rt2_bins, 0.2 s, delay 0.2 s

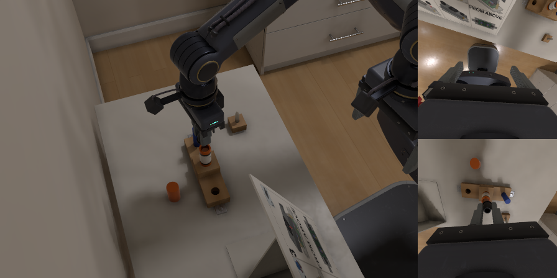R 566 -304 140, -1 0 -100, 0 -100 0, 19. L 375 -38 317, 0 0 -100, 0 -100 0, 110. Camera 815 228 951, -26 -52 -82, -87 49 -3

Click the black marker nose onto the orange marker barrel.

0 128 128 127 128 128 128 239 128 128 128 128 128 128 0
